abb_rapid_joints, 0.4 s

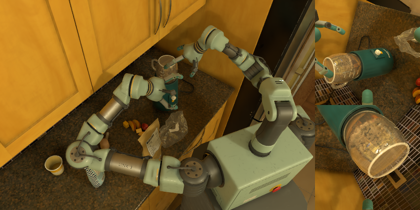R joints 83 14 -50 93 108 -124 68, 596 1 1240, 43 35 -84, 63 55 55, 142, tips 0 -83 146, 71 41 146, -71 41 146. L joints 88 60 -57 125 -91 78 -149, 418 129 1284, 23 -73 -64, -90 9 -43, 126, tips 0 71 147, 62 -36 146, -61 -36 147. Torso joints 471. Base. Camera -235 461 2105, 57 -24 -78, -38 -93 1
T_ROB_R: MoveAbsJ [82.7,14.5,-49.8,93.1,107.8,-123.6,68.3], vmax, fine, tool0;
T_ROB_R: g_MoveTo 142.1;
T_ROB_R: Set_thumb [0.0,-82.5,146.2];
T_ROB_R: Set_index [71.0,41.1,146.3];
T_ROB_R: Set_middle [-71.1,41.4,146.3];
T_ROB_L: MoveAbsJ [88.3,59.8,-56.6,125.3,-90.7,77.9,-148.8], vmax, fine, tool0;
T_ROB_L: g_MoveTo 126.2;
T_ROB_L: Set_thumb [0.0,71.2,147.0];
T_ROB_L: Set_index [61.5,-35.5,146.3];
T_ROB_L: Set_middle [-61.4,-35.7,146.6];
Set_torso [470.9];
Set_base [0.0,0.0,0.0];

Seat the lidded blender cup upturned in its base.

T_ROB_R: MoveAbsJ [76.7,28.0,-43.2,119.3,108.1,-119.9,75.9], vmax, fine, tool0;
T_ROB_R: Set_thumb [0.0,-82.4,146.2];
T_ROB_R: Set_index [70.8,41.1,146.3];
T_ROB_R: Set_middle [-71.4,41.1,145.8];
T_ROB_L: MoveAbsJ [88.4,59.8,-56.6,125.0,-90.6,78.2,-149.1], vmax, fine, tool0;
T_ROB_L: g_MoveTo 126.4;
T_ROB_L: Set_thumb [0.0,71.1,147.0];
T_ROB_L: Set_index [61.5,-35.4,146.2];
T_ROB_L: Set_middle [-61.2,-35.5,145.9];
Set_torso [469.2];
